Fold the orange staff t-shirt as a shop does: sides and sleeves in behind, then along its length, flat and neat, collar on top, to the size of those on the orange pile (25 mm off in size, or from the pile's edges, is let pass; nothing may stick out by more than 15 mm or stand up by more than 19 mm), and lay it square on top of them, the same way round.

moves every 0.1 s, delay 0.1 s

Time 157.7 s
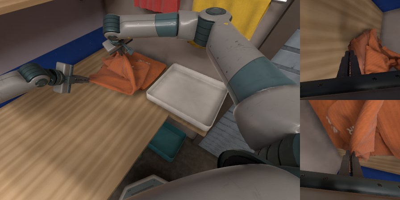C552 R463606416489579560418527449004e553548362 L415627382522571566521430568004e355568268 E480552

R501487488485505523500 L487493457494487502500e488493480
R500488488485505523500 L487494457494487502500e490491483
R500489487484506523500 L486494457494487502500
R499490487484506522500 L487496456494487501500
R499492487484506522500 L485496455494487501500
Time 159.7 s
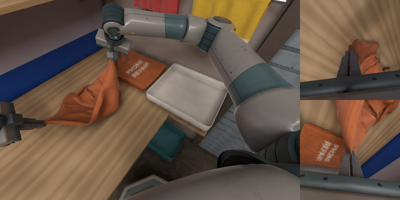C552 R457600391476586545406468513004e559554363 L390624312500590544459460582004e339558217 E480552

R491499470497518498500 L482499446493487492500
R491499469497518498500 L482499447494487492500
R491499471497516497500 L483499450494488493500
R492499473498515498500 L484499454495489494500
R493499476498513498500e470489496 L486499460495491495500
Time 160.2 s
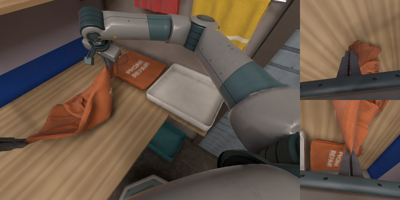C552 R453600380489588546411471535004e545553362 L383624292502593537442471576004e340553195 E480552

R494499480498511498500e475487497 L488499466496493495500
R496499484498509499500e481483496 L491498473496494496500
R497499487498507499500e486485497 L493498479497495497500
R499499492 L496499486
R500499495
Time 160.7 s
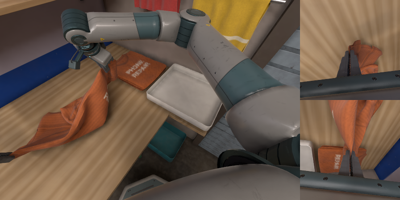C552 R451600373497589545416474547004e536548361 L378624281505594533434479572004e344549181 E480552

R501499498500501500500
R501499499
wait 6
R502498499
R503498499 L502499501 B500500501
R504498500500501500500 L502499502 B500500503
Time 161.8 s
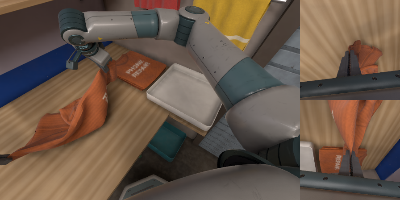C552 R451600372498590544416474548004e535546361 L378624280505595532433479571004e344549179 E480552

R506499501 L503499503500501500500 B500499504
R508499501500502500500 L503499504 B501499506
R510499502500502500500 L504498506500502500500 B501498507
R512499502500503500500 L504498508500502500500 B501498509
R513499502500503500500 L505498510500502500500 B501498510
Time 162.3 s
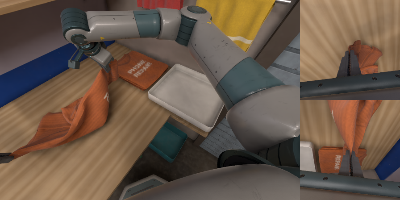C552 R453600373499590544417474549004e537546361 L379624281505595532434479572004e344550181 E480552

R516499502500504500500 L506498511500503500500 B501498512
R517499503500504500500 L507499512500503500500 B501498513
R520499503500504500500 L507499514500504500500 B501498515
R521499503500504500500 L509499515500504500500 B501498516
R523499503500505500500 L509499516500504500500 B501497517
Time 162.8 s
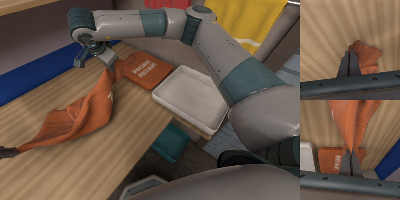C552 R458600374500589545419474553004e541546361 L380624286507595532437479575004e342551188 E480552

R524499504500505500500 L510499517500504500500 B501496518
R526499504500506500500 L510498518500505500500 B502496519
R528499504500506500500 L511498519500505500500e494502526 B502497520
R528499503500506500500 L512499520500506500500 B502497521
R529499503500506500500 L512499521501506500500 B502496522
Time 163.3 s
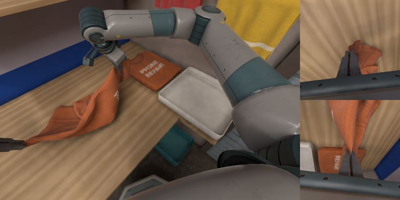C552 R467600376503589545423474558004e548547362 L384624293509595531442480579004e340553196 E480552

R531499502500506500500 L513499521501506500500 B502496523
R533499503499507500500 L515498522501506500500 B502496524
R533499502499507500500 L516498522500506500500 B502496525
R533499501500507500500 L516498522500506500500 B502495525
R534499500500507500500 L516499523500506500500 B502495525
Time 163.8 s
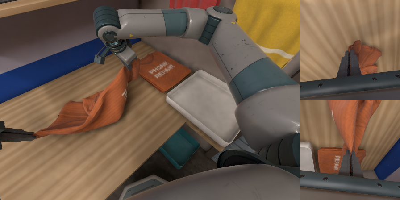C552 R479600377507590544428474564004e558547362 L388624301512594531449479583004e338554207 E480552

R535499500500507500500 L518499523500507500500 B502496525
R536499500500507499500 L518499523500507500500 B502496526
R535499499500508499500 L518499522500507500500 B502496526
R535499498500508499500 L519499521500507500500 B502495526
R536499498500508500500 L520498522500507500500 B502495526
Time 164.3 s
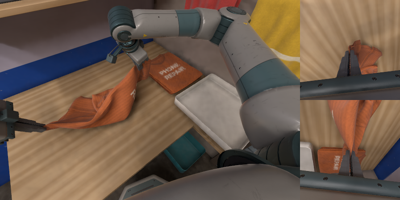C552 R491600377511589543434474570004e568547362 L395624310514595529457479588004e338556219 E480552

R536499497499507500500 L520498521500507500500 B502495526
R535499496499507500500 L520498521500507500500 B502496526
R534499495500507500500 L519499520500506500500 B502496525
R533499495500507500500 L519499520501506500500 B502496525
R533499495500507500500 L520499519501506500500 B502496524
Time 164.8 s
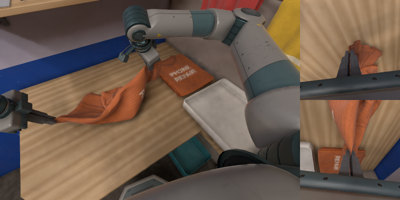C552 R504600376515590542441474576004e578548360 L402624318517595528465480591004e340558231 E480552

R533499495500507500500 L520499518501506501500 B502496524
R531499494500507500500 L520499517500506500500 B502496523
R530499493500507500500 L519499516500506500500 B502496522
R529499493500507500500 L519499516500506500500e507499527 B502496521
R528499493499506500500 L518498515500506500500 B502496520
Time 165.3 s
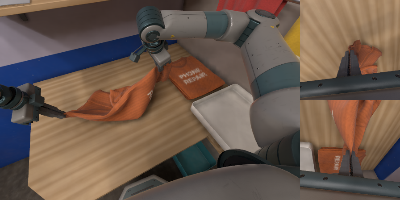C552 R516600374518589541448474581004e587548358 L409624325519594527473479594004e342559241 E480552

R526500493499506500500 L518498513500505500500 B502497519
R524499493500505500500 L517498512500505500500 B502497518
R523499493500505499500 L516499511500504500500 B501497517
R521499493500505499500 L515499510500504500500 B501497516
R520499494 L514499509500504500500 B501497515
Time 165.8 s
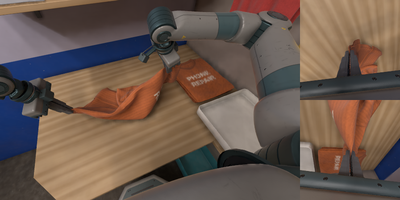C552 R525600372521590539453474584004e595548356 L415624331521595525479479596004e344559250 E480552

R518499494500504500500 L513499508500504500500 B501498513
R516499494 L511499508500503500500 B501498511
R514499494500504500500 L510499506500503500500 B501498510
R512499495 L509499505 B501498509
R510499496500503500500 L508499504500502500500 B500499507
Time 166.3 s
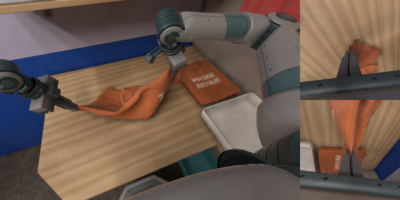C552 R531600370523589538457474587004e600549354 L419624334522595524484479597004e347560255 E480552

R508499496 L506499503 B500499506
R506499497 L504499502 B500499504
R505499497 L503499501 B501500503
hold
hold
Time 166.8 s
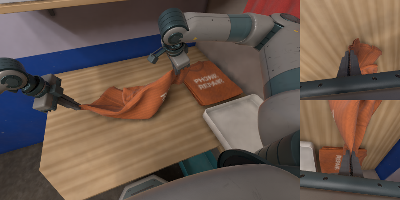C552 R534600369524589538459474587004e602549353 L421623335522595524486479597004e348560258 E480552

hold
hold
hold
hold
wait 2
R500495498 L499494497
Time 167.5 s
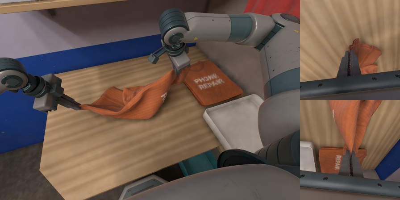C552 R534600369524589538459474587004e602549353 L421624335523595524486479597004e348560258 E480552

R499491497499501500500e499490501 L497489495499498501500
R498484495499501501500e498479500 L495480492499497502500
R497479493498501501500e499468499 L493473489498496503500
R496472491498501501500e499461498 L491464485497495504500
R496466489497502502500e497457496 L489457482497495504500
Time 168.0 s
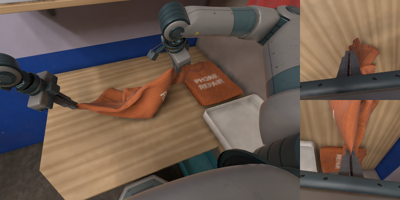C552 R534596368524590537459475588004e602544353 L420618333520595523483480597004e347557257 E480552

R495462488496502502500e497452494 L488451481496494505500
R495459487496503502500e498447491 L487448479496493505500
R495458486496502502500e498445488 L488447478496493506500
R496457485496503502500e498444485 L488447478496493506500
R496457485496503502500e499444482 L489446478496493506500
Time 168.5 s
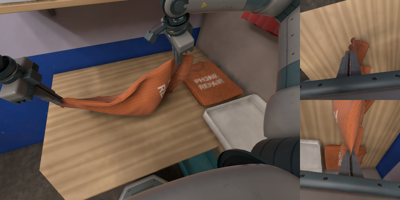C552 R532582364522592532462478590004e601525351 L415600326512597521476483596004e346547254 E480552

R496457485496503502500e499444479 L490446478496493505500
R496457485496502502500e499445476 L491446478496493505500
R497456485496502502500e499453477 L492446479496493505500
R497456484496502502500e499463481 L493445479496494505500
R498456484496502501500e498471485 L494445479496495504500
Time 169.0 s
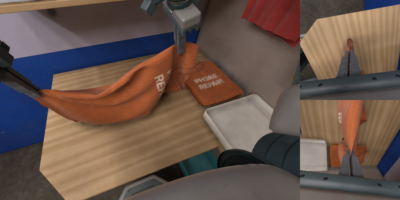C552 R530565359521594527465481592004e601504343 L411579319504598517469485594004e346534253 E480552

R498457484496501501500e496469483 L495445479496496503500
R498457484495500500500e496469482 L495445479495498502500
R498457483495500500500e496468480 L495446478495499501500e506464490
R498457482495500500500e495466477 L495446478495500500500e507462486
R499456482495500500500e495469478 L496445478496500500500e508457481
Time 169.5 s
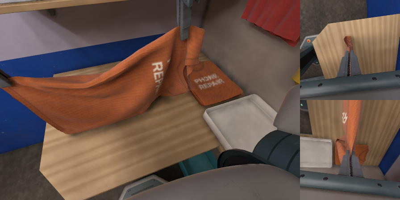C552 R529548352520596520466487593004e600489334 L409557310500599511466490593004e349519250 E480552

R499456482495500500500e495468476 L496445478496500500500e510454479
R500456481495500500500e495469475 L497445478496499500500e513452477
R500457481495500500500e494473478 L498445478496499500500e515451475
R500457481495500500500e494478482 L499445478496499501500e518451475
R500457481495500500500e493483486 L500445478496500501500e520452474
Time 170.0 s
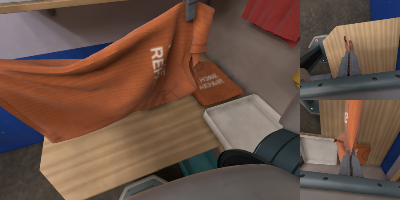C552 R528533347520597515466493594004e599480326 L407538303500600506466494594004e352504243 E480552

R500459481495500500500e493485488 L500448479496500501500e520457477
R501463482495500500500e493487490 L500452481e517466483
R501468484 L500459483497500500500e514476490
R501472487497500500500 L501465486e511482495
R501478490497500500500 L501473489497500500500e510485496
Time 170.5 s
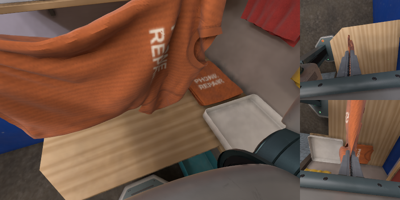C552 R528519340519598509466498594004e597474321 L407520296500600502466498594004e359489235 E480552

R501483492 L501479491e509487496
R502489494 L501486494
L501492496
hold
L501498498
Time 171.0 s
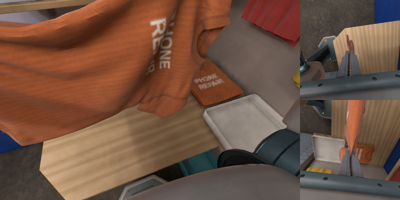C552 R528514338519598507466500594004e596471319 L407514294500600500466500594004e362484233 E480552

hold
hold
hold
E503500
E521498
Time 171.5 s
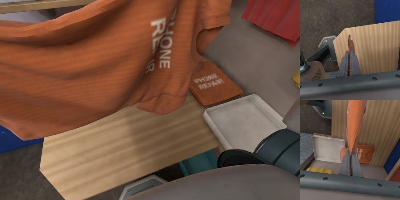C552 R529513338519598507466500594004e596471319 L407513294500600500466500594004e362484233 E480552

E548495
E572493
E577492
E558494
hold
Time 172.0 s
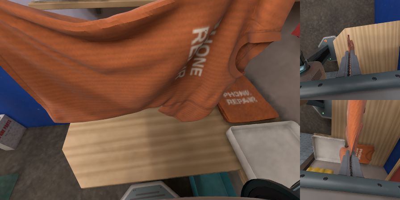C550 R556514327521598502492500600004e616472290 L427514317500600500492500600004e368485270 E496550

hold
hold
hold
hold
hold
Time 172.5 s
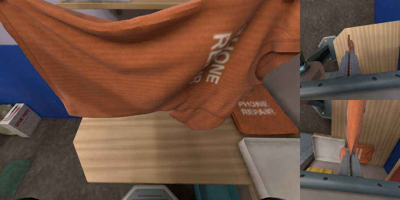C550 R563514322521598500500500600004e620472281 L434514322500600500500500600004e371485280 E500550

hold
hold
hold
hold
hold
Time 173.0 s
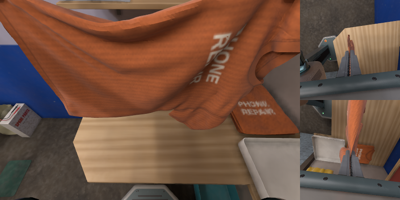C550 R564514322521598500500500600004e620472281 L434514322500600500500500600004e371485280 E500550

hold
hold
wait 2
R500499494 L500499494
R501499489 L499499489
R501499481501500500500 L497499481501499500500
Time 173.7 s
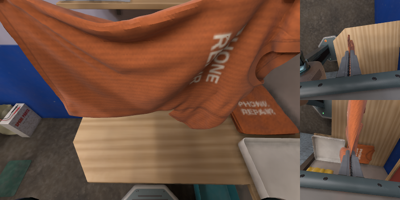C550 R563514322521598500500500600004e620472281 L434514322500600500500500600004e371485280 E500550

R502499474 L496499474
R502500466501500500500 L495500466502499500500
R503500459501500500500e512497478 L495500459e485503477
R503501454502500500500e513496474 L494501454502500500500e483504474
R503501451e513496471 L495501451e484504473
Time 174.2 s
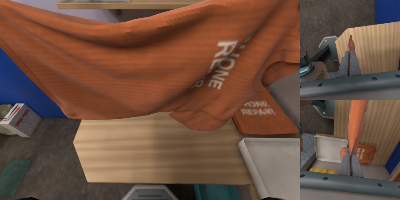C550 R564514311521598502500498600004e624472276 L432514311500600503499497600004e367486275 E500550

R502502450502501500500 L496502449502500500500e484505473
R502502449 L497502449e486504473
R501503447501501500500e512500475 L498503448501500500500
R501503445501500500500e512504484 L499503446501500500500
R500504442501500500500e512508493 L500504442501500500500e488505478
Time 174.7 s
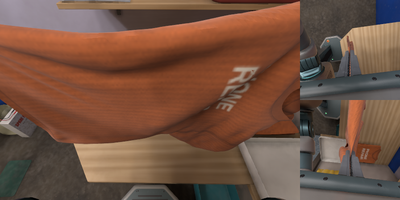C550 R565515293521598505500495600004e628470265 L431516292500600506500494600004e361487264 E500550

R500504441501500500500e511509497 L501504440502500500500e489507483
R501506443501500500500e509508502 L501506443e491509491
R501508449e507507505 L500508449e492508494
R501512460500501500500e505506506 L500512461500500500500e493509500
R501517472e504507511 L500517472e493511504
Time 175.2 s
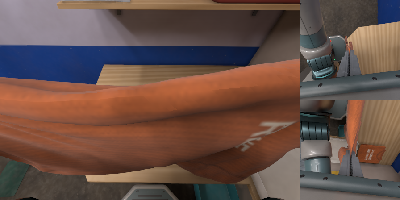C550 R565518272521597508499491600004e632473262 L431518272500600509500491600004e357490257 E500550

R501528483e504510516 L500529483e492515506
R501539489498500501500 L500540489498499500500
R501547494 L500547494
R500548497497500501500 L501548497497500500500
R500543500497500500500 L501542500497500500500
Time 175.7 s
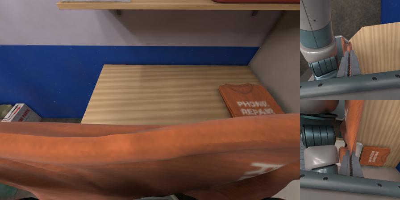C550 R565531266521597507500493600004e634476267 L431531266500600508499492600004e354495258 E500550

R500536503497500500500 L501536503497500500500
R500528505497500500500e503507511 L500527505497500499500
R500520505e503506508 L500520505
R501512503e502505505 L500512503
Re502503503
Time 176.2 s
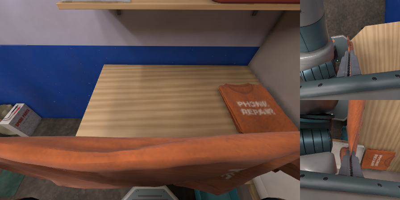C550 R565543268521598503500497600004e635479272 L431543268500600504500496600004e351501261 E500550

R501502499
hold
hold
hold
hold
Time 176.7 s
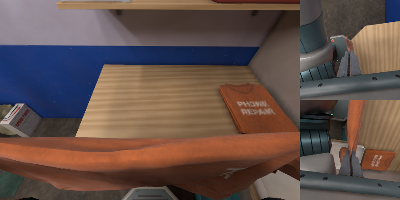C550 R565544268521598503500496600004e635480273 L431544268501600504500496600004e350502261 E500550

hold
hold
hold
hold
hold
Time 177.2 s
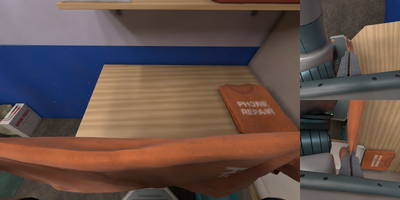C550 R565544268521598503500496600004e635480273 L431544268501600504500496600004e350503261 E500550

hold
hold
hold
hold
hold
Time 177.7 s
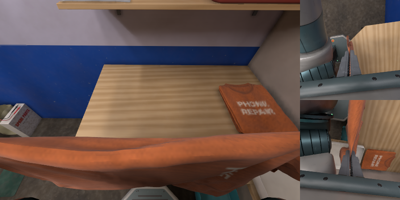C550 R565544268521598503500496600004e635480273 L431544268501600504500496600004e350503261 E500550

hold
hold
hold
hold
hold
